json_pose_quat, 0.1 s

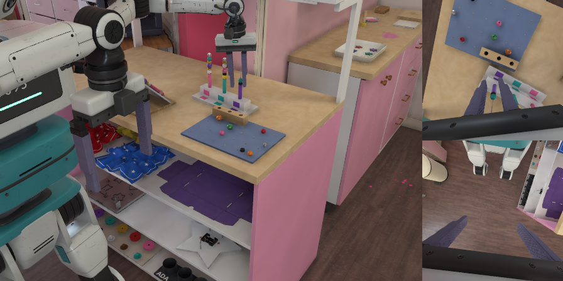R 371 37 235, 0 0 -100, 0 100 0, 128. L 235 718 122, 7 4 -100, -90 -43 -7, 30. Base. Camera 853 -380 665, -47 71 -52, 84 55 -1
{"right": {"position": [0.371, 0.037, 0.235], "rotation": [0.000, 0.000, -1.000, 0.000], "gripper": 0.128}, "left": {"position": [0.235, 0.718, 0.122], "rotation": [0.033, -0.844, 0.535, -0.018], "gripper": 0.030}, "base": [0.000, 0.000, 0.000]}

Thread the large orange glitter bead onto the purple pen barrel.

{"left": {"position": [0.233, 0.691, 0.108], "rotation": [0.022, -0.806, 0.591, -0.018]}}
